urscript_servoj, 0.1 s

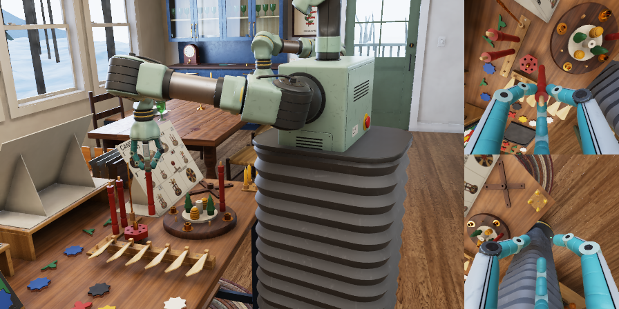R joints 114 69 -99 120 -117 120 -15, 389 -352 355, 0 0 -100, -90 -43 0, 44, tips 0 -30 146, 26 15 147, -26 15 147. L joints 104 30 -113 93 -105 88 -75, 536 161 253, 2 0 -100, -32 -95 -1, 16, tips 0 17 146, 15 -8 146, -13 -7 146. Torso joints 486. Base. Camera -333 1087 672, 49 -82 -30, -86 -51 -3
servoj([1.9880, 1.2008, -1.7300, 2.0875, -2.0398, 2.0933, -0.2667]) # right
rq_move(177) # right
set_thumb([0.000, -0.030, 0.146]) # right
set_index([0.026, 0.015, 0.147]) # right
set_middle([-0.026, 0.015, 0.147]) # right
servoj([1.8181, 0.5293, -1.9659, 1.6252, -1.8311, 1.5312, -1.3099]) # left
rq_move(226) # left
set_thumb([0.000, 0.017, 0.146]) # left
set_index([0.015, -0.008, 0.146]) # left
set_middle([-0.013, -0.007, 0.146]) # left
set_torso([0.486])
set_base([0.000, 0.000, 0.0000])

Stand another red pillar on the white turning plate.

servoj([1.9882, 1.2012, -1.7299, 2.0886, -2.0401, 2.0935, -0.2664]) # right
rq_move(176) # right
set_index([0.026, 0.015, 0.146]) # right
servoj([1.8084, 0.4924, -1.9303, 1.8360, -1.8831, 1.5161, -1.0451]) # left
rq_move(253) # left
set_thumb([0.000, 0.005, 0.140]) # left
set_index([-0.001, 0.001, 0.137]) # left
set_middle([0.002, 0.001, 0.136]) # left
